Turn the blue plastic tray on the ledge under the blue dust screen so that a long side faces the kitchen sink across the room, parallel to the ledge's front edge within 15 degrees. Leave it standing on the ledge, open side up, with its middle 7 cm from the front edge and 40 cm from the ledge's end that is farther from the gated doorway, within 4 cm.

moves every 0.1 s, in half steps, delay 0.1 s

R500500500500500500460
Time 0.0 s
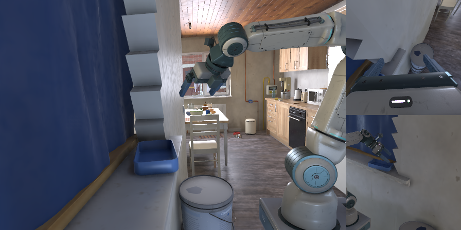C508 R521510446464564568590503544110e630477402

R495502490500494498460
R486508473498486496462
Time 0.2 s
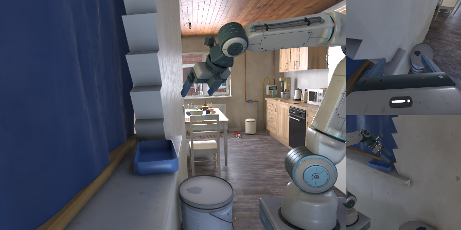C508 R520510445463564568589503546070e630477402

R477512453498476494500
R468516438498468492500
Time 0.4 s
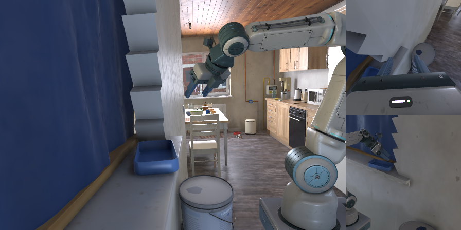C508 R518512440459565564585501553060e630477403

R464518430495466490500
R464520430495464490500
